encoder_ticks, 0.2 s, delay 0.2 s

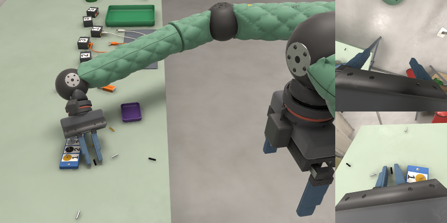R joints 77 38 -85 62 133 -78 91, 948 -224 15, -18 75 -64, 97 24 0, 19. L joints 103 44 -84 119 106 -98 77, 630 118 285, 0 0 -100, 0 100 0, 110. Torso joints 615. Camera 864 421 686, -13 -76 -64, -98 17 0
2930,2482,1086,2756,3559,1166,3085,19,3224,2547,1095,3407,3250,927,2927,110,615

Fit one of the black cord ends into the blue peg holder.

2928,2480,1085,2753,3560,1166,3082,0,3224,2547,1094,3405,3250,927,2926,110,615
